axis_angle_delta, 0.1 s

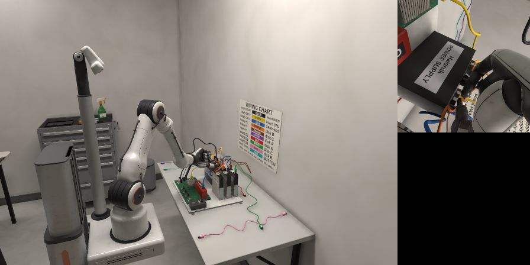R 633 403 153, 94 -16 -30, 14 99 -7, 8, tips 24 46 155, 27 85 157, 9 65 89, -15 61 79, -32 59 72. Base. Camera 32 -931 814, 33 90 -29, 94 -34 -1

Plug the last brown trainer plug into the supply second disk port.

position: 0.0 0.0 0.1; rotation: 0.17 -0.97 0.15 0.1; gripper: 1.4; thumb: 0.0 -0.5 0.0; index: -0.1 0.6 0.0; middle: 0.0 -0.1 0.4; ring: 0.0 -0.1 0.2; little: 0.1 -0.1 0.2
base: 0.0 0.0 0.0
